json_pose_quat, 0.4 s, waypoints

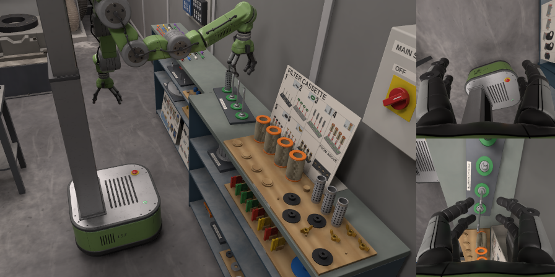R 611 -181 952, 2 0 -100, 100 0 2, 39, tips 19 -27 147, 18 28 147, -18 28 147, -18 -28 147. L 73 433 575, 0 0 -100, 93 -36 0, 126, tips 18 74 147, 18 -74 147, -18 -74 147, -18 74 147. Base. Camera -84 -1524 1622, 31 76 -57, 93 -36 3
{"right": {"position": [0.611, -0.181, 0.952], "rotation": [0.010, 0.706, 0.708, 0.007], "gripper": 0.039, "thumb": [0.019, -0.027, 0.147], "index": [0.018, 0.028, 0.147], "middle": [-0.018, 0.028, 0.147], "ring": [-0.018, -0.028, 0.147]}, "left": {"position": [0.073, 0.433, 0.575], "rotation": [0.002, 0.825, 0.564, 0.000], "gripper": 0.126, "thumb": [0.018, 0.074, 0.147], "index": [0.018, -0.074, 0.147], "middle": [-0.018, -0.074, 0.147], "ring": [-0.018, 0.074, 0.147]}, "base": [0.000, 0.000, 0.000]}

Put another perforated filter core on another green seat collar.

{"right": {"position": [0.597, -0.333, 0.938], "rotation": [0.006, 0.706, 0.708, 0.004], "thumb": [0.019, -0.028, 0.147], "middle": [-0.018, 0.027, 0.146]}}
